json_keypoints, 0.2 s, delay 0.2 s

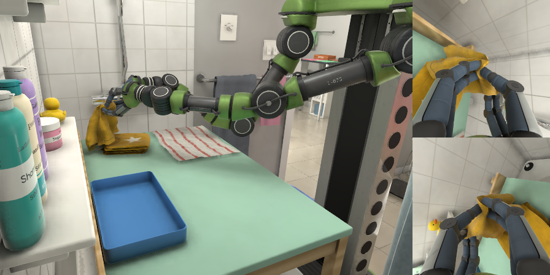R 753 -453 973, 85 -19 -49, -52 -40 -75, 0, tips 0 -5 145, 12 9 147, -12 13 144. L 777 -375 973, 70 -54 -47, 6 -61 79, 0, tips 0 5 143, 12 -10 145, -12 -10 146. Base. Camera 890 697 1238, -41 -85 -34, -91 42 3
{"right": {"points": [651.1, -429.8, 1031.8, 758.6, -448.5, 980.8, 748.2, -456.6, 965.7], "thumb": [0.0, -5.3, 145.1], "index": [11.5, 9.2, 147.5], "middle": [-11.5, 13.3, 144.5]}, "left": {"points": [693.0, -310.6, 1029.6, 777.6, -381.2, 981.1, 776.4, -368.9, 965.3], "thumb": [0.0, 4.6, 143.3], "index": [11.5, -9.6, 145.2], "middle": [-11.5, -9.6, 145.8]}, "base": [0.0, 0.0, 0.000]}

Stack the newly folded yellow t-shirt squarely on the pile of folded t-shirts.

{"right": {"points": [624.0, -420.4, 1027.9, 729.7, -438.6, 973.1, 718.8, -446.6, 958.4], "thumb": [0.0, 24.9, 124.3], "index": [11.5, -19.1, 132.1], "middle": [-11.5, -5.5, 136.1]}, "left": {"points": [664.9, -300.3, 1025.2, 747.8, -370.8, 973.6, 746.1, -358.5, 957.9], "thumb": [0.0, -21.4, 126.3], "index": [11.5, 12.2, 134.0], "middle": [-11.5, 13.4, 133.8]}, "base": [0.1, -0.1, 0.000]}
